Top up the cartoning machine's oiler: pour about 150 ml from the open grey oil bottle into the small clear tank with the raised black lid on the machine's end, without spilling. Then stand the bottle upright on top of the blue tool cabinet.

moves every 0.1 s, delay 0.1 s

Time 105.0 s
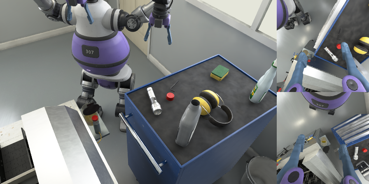C546 R431626494500600500597500476100e359586526 L525637468500600500597500476100e558597539

hold
L503500501499501499500
L508500503498502498500
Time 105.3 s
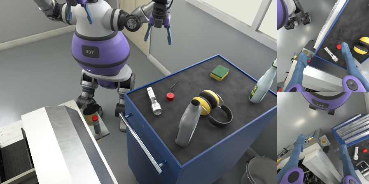C546 R431626494500600500597500476100e359586526 L526637468501600499597499475100e558597540

L515501505496504497500
L523501508494507495500
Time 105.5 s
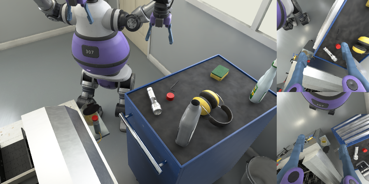C546 R431626494500600500597500476100e359586526 L529637469503600496596496472100e560599542

L527500510492510493500
L528499510491512492500
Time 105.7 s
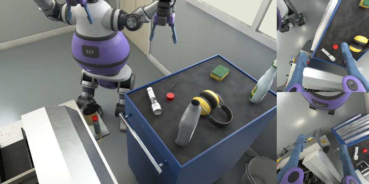C546 R431626494500600500597500476100e359586526 L535637471507599490593490466100e564604547

L527498509491513492500
L525498509491513492500e510522523
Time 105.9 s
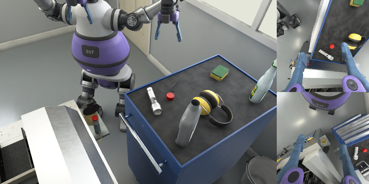C546 R431626494500600500597500476100e359586526 L541637473511598481589482457100e567610552

L522498508491513492500
L520497507492513492500
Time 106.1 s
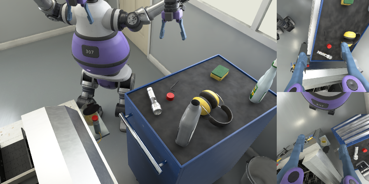C546 R431626494500600500597500476100e359585526 L546637475515595473583473450100e569615557

L519498506492514492500
L517499505492515492500
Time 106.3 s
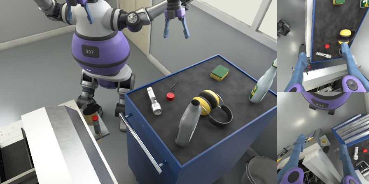C546 R431626494500600500597500476100e359585526 L551636476517592465575465444100e571621561

L516499504493514492500
L515499504494514492500
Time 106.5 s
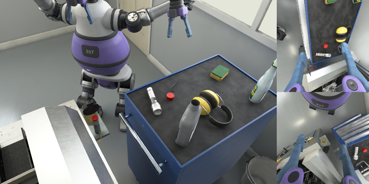C546 R431626494500600500597500476100e359585526 L554636477518589458566457438100e572626565

L513501502494515492500
L512503500494515492500
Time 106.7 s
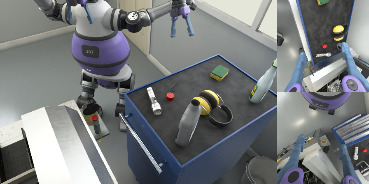C546 R431626494500600500597500476100e359585526 L557636478518586451555450433100e572631568

L511503499494515493500
L510504498494515493500
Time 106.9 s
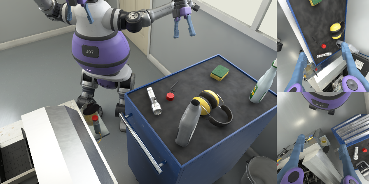C546 R431626494500600500597500476100e359585526 L560637477516582445544444430100e572636571

L508505495494515492500
L507506493494515492500
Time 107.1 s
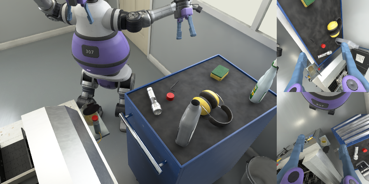C546 R431626494500600500597500476100e359585526 L562638476514578440532439428100e572640573

L507507492495515492500
L507507491495515492500
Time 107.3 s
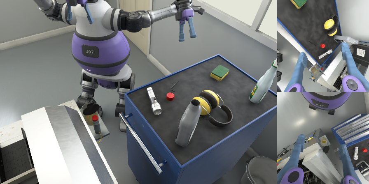C546 R431626494500600500597500476100e359585526 L563640475511575435520434427100e572644574

L505507490494515492500
L504507489494515491500
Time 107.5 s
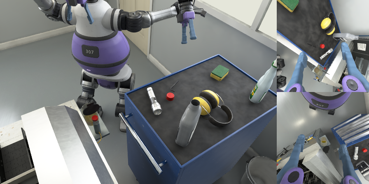C546 R431626494500600500597500476100e359585526 L564641472508571430507430429100e572648575

L504506487495515491500
L503506486494514491500
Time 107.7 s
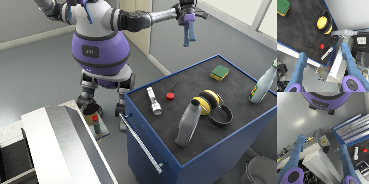C546 R431626494500600500597500476100e359585526 L565642470505569428497428431100e572649575

L503506485494514490500
L502506484494514490500
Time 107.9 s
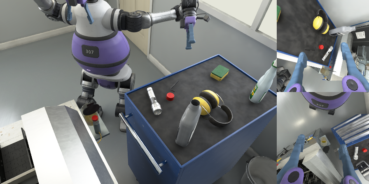C546 R431626494500600500597500476100e359585526 L566644466501564423481425437100e572653574

L501506482494513490500
L501505481494513489500
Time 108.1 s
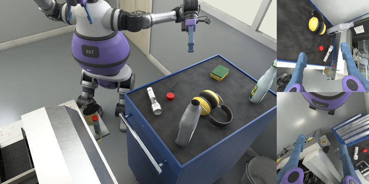C546 R431626494500600500597500476100e359585526 L566645462498561420469424443100e573655573

L501504480494513488500
L501504479495512488500
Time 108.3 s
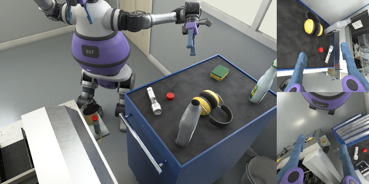C546 R431626494500600500597500476100e359585526 L566646458495557418456425450100e574656571

L500504478495512488500
L499503477495512487500
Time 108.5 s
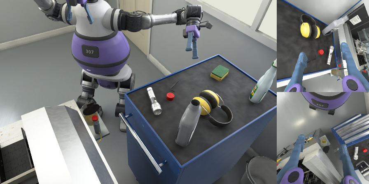C546 R431626494500600500597500476100e359585526 L566647453492555417445428458100e575657568

L497502476495511487500
L497502474495511487500
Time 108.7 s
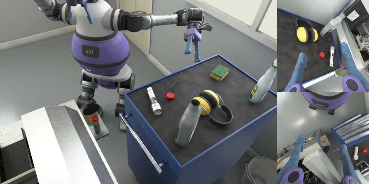C546 R431626494500600500597500476100e359585526 L566648447490552415435433466100e576657564

L496502472496511486500
L496502471496510486500e505498475
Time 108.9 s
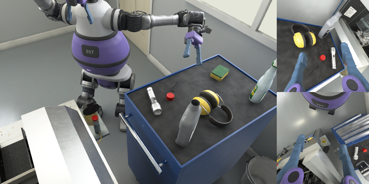C546 R431626494500600500597500476100e359585526 L565648441488551415425439474100e577656559

L495502470496509485500e505498476
L495502469496509485500e504496475
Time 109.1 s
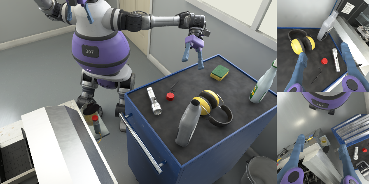C546 R431626494500600500597500476100e359586526 L564649434488549414417448482100e578655554

L494502467496508485500
L493501466495507485500
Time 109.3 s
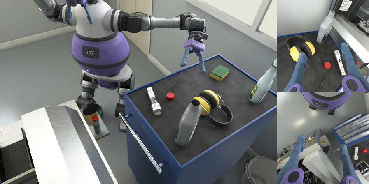C546 R431626494500600500597500476100e360587526 L562649427487548413410457489100e579654547

L492503466494507484500
L493503465494506484500
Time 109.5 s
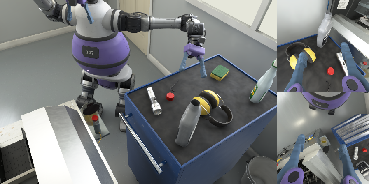C546 R431626494500600500597500476100e360587526 L561650419488546412405468496100e579653541

L493503465494505484500
L492503467493505485500
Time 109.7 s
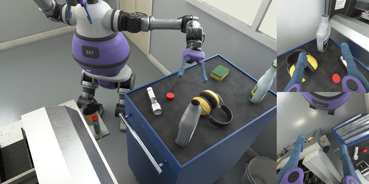C546 R431626494500600500597500476100e360587526 L559650413490544411403477500100e579653538

L493503472493504487500
L494502478494503489500
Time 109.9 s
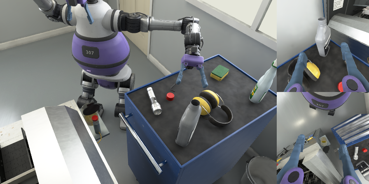C546 R431626494500600500597500476100e360587526 L557651404491540409401491506100e578652530

L495501485496502492500
L497500491497501495500
